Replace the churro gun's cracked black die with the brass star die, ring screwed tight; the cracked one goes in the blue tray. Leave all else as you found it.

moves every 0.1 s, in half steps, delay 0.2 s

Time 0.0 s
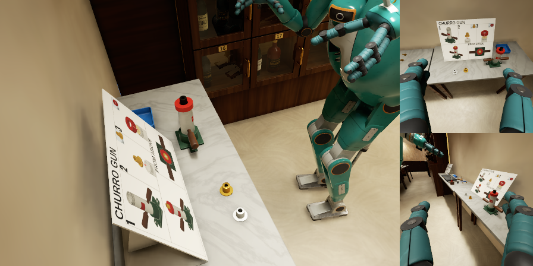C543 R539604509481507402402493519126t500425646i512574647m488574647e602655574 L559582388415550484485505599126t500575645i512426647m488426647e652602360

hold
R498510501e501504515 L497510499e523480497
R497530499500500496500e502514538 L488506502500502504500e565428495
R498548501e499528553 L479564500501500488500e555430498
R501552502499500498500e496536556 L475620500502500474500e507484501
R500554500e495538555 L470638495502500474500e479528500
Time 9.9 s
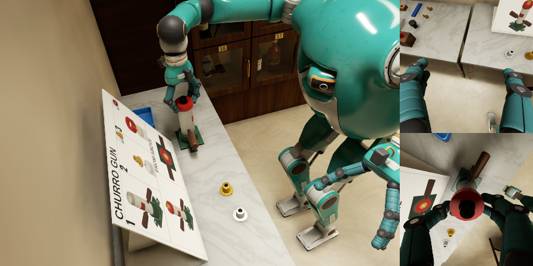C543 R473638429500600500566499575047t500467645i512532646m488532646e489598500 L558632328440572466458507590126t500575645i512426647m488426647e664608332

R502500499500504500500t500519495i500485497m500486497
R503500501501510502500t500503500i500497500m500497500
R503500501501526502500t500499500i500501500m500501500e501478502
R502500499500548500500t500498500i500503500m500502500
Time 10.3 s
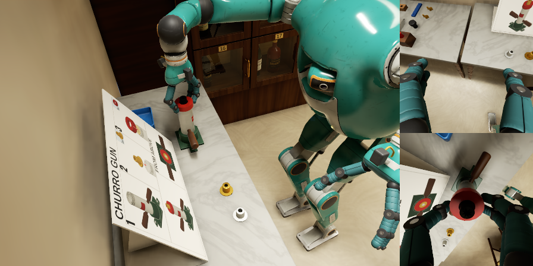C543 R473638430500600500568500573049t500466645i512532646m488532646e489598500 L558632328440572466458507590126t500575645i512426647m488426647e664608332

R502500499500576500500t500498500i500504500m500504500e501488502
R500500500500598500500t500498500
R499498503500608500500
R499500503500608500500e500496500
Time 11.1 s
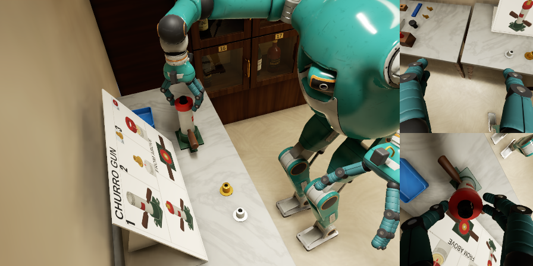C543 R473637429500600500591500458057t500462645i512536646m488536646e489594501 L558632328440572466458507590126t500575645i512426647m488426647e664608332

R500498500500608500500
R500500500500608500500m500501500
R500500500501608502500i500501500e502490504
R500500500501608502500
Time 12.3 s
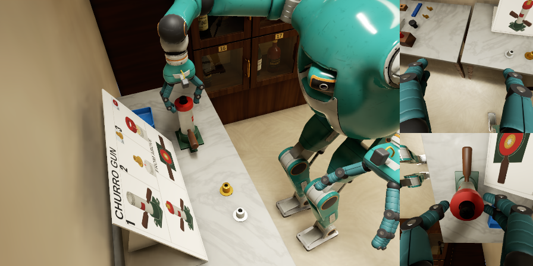C543 R473637429500600500403500477059t500461645i512537646m488537646e489591501 L558632328440572466458507590126t500575645i512426647m488426647e664608332

R500500500501608502500
R500500500501604502500t500504500i500496500m500496500e502490499
R500500500500586500500t500505500i500495500m500495500
R500500500500562500500
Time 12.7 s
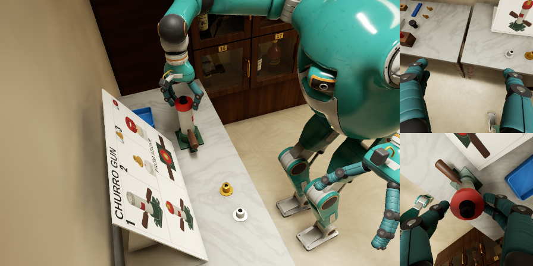C543 R473637429500600500417500556058t500461645i512537646m488537646e490589501 L558632328440572466458507590126t500575645i512426647m488426647e664608332

R500502500500530500500t500501500i500499500m500499500
R500500500500500500500t500511498i500492499m500492499
R500500500500474500500t500522494i500483496m500484496
R500500500500452500500t500528491i500478495m500479495
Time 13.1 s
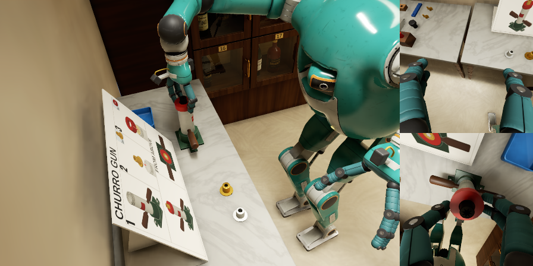C543 R473637429500600500442500581051t500465645i512534646m488533646e490588501 L558632328440572466458507590126t500575645i512426647m488426647e664608332

R500498500499424498500t500524493i500481496m500482496
R500498500499402498500m500482496e500502504
R500498500500394500500t500520495i500483497m500484497
R500498500500392500500t500518495i500485497m500485497
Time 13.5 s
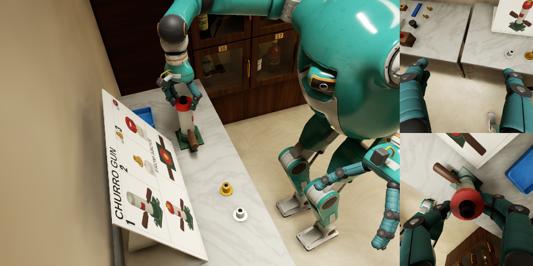C543 R473637430500600500412500548048t500467645i512532646m488532646e490589501 L558632328440572466458507590126t500575645i512426647m488426647e664608332

R499498498499390498500t500517496i500486497m500487498
R501498497499390498500t500516497i500487498m500488498e500500500
R501498497499390498500t500515497i500488498
R501498497501390497500m500489498
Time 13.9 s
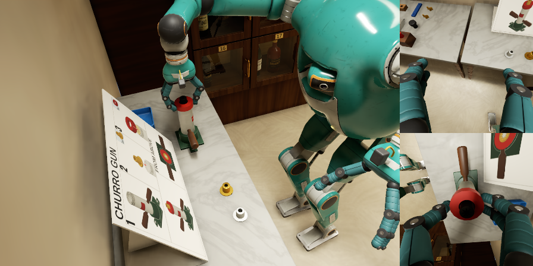C543 R473637430500600500405500469048t500467645i512532646m488532646e489591502 L558632328440572466458507590126t500575645i512426647m488426647e664608332

R501500497501392497500t500515497i500489498
R502500499499392498500t500514497m500490498
R502500499500390500500i500490498e500500500
R502500499500390500500m500491499
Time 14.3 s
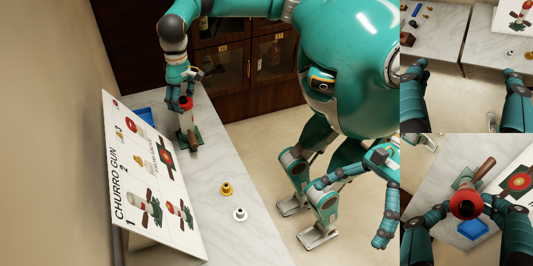C543 R473637430500600500459500409049t500466646i512532647m488532646e489592501 L558632328440572466458507590126t500575645i512426647m488426647e664608332

R504498498501390497500t500514497
R504500498501390497500
R504500498500390500500i500491498e500500496
R504498498500390500500t500513497
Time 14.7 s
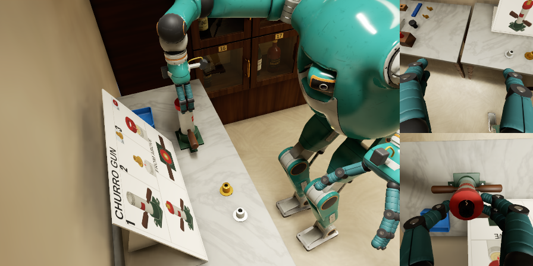C543 R473637430501600500549500413049t500466646i512532646m488532646e489593501 L558632328440572466458507590126t500575645i512426647m488426647e664608332

R502500499502392499500
R502500499502392499500
R502500499500392500500
R502500499499390498500e500500500
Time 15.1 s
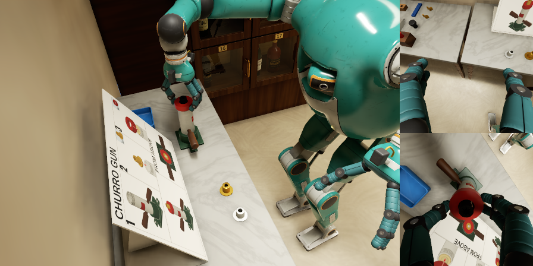C543 R473637430500600500597500477049t500466646i512532646m488532647e489594501 L558632328440572466458507590126t500575645i512426647m488426647e664608332

R502500499502390499500
R502500499500394500500
R502500499500414500500
R502500499500438500500
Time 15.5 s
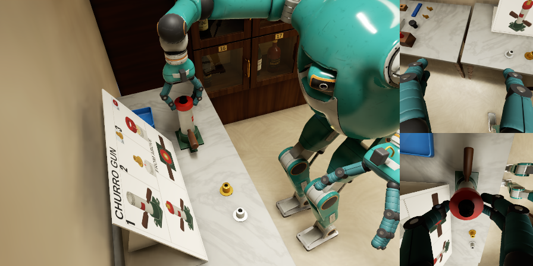C543 R473637430500600500583500556049t500466645i512532646m488532647e489595500 L558632328440572466458507590126t500575645i512426647m488426647e664608332

R502500499500466500500
hold
hold
R500500500500504500500t500510498i500493499m500494499
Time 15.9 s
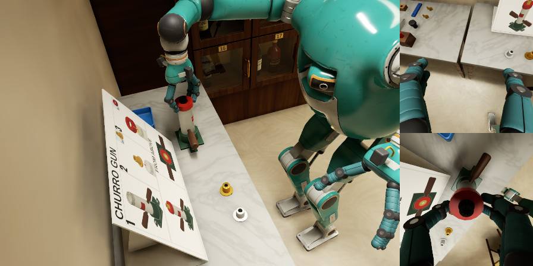C543 R473637430500600500564500577049t500466645i512532646m488532647e489595500 L558632328440572466458507590126t500575645i512426647m488426647e664608332

R500500500500510500500t500504500i500498500m500498500
R500500500500526500500t500499500i500501500m500501500
R500500500500546500500t500498500i500502500m500502500e500492500
R500500500500570500500t500497500i500503500m500503500
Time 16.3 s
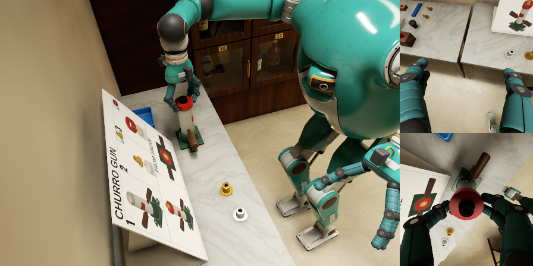C543 R473637430500600500568500574050t500465646i512533647m488532647e489595500 L558632328440572466458507590126t500575645i512426647m488426647e664608332

R500500500500590500500t500497500i500503500m500503500
R500500500500600500500
R500500500501602502500i500502500m500503500e501492497
R500500500501602502500m500502500
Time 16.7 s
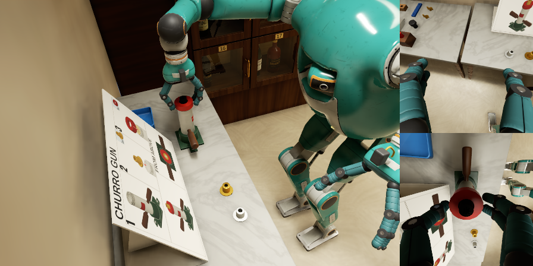C543 R473637429500600500597500525056t500462646i512536647m488535647e489594501 L558632328440572466458507590126t500575645i512426647m488426647e664608332

R500500500500602500500
R500500500500600500500
R500500500501600502500e501492502
R500500500501600502500
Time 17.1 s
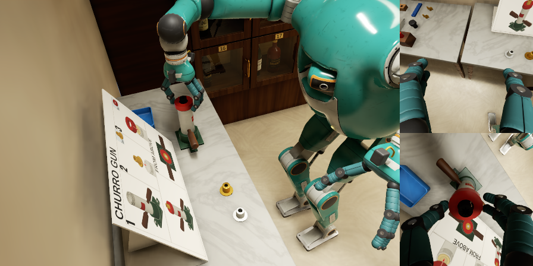C543 R473637430501600500582500442059t500461646i512537647m488537647e489594500 L558632328440572466458507590126t500575645i512426647m488426647e664608332

R500498500498600501500
R500500500498602501500
R498502501500602500500e501492502
R500500500500600500500
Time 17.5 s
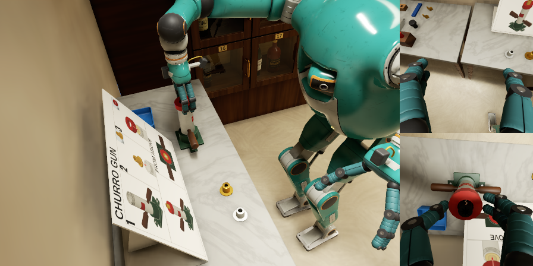C543 R473637429500600500528500404059t500461646i512537647m488537647e489593501 L558632328440572466458507590126t500575645i512426647m488426647e664608332

R500498500500600500500
R500500500500602500500
R500500500501602502500e502490504
R500500500501602502500
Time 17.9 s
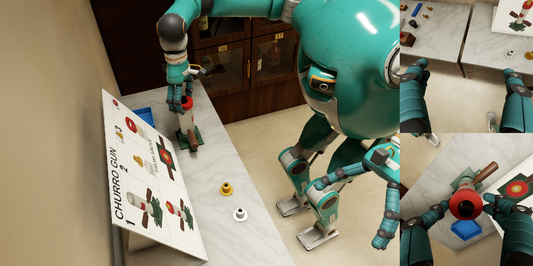C543 R473637430501600500445500416059t500461646i512537647m488537647e489592501 L558632328440572466458507590126t500575645i512426647m488426647e664608332

R500500500500600500500
R500500500500600500500
R500500500501600502500e502492504
R500500500501602502500
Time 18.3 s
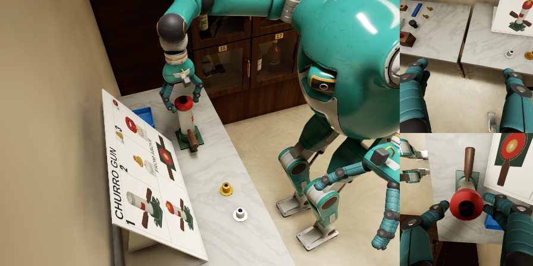C543 R473637429500600500402500478059t500461646i512537647m488537647e489590501 L558632328440572466458507590126t500575645i512426647m488426647e664608332

R500500500498602501500
R500500500498600501500
R500500500501598502500t500504500i500496500m500496500e503488501
R500500500501580502500t500505500i500495500m500495500
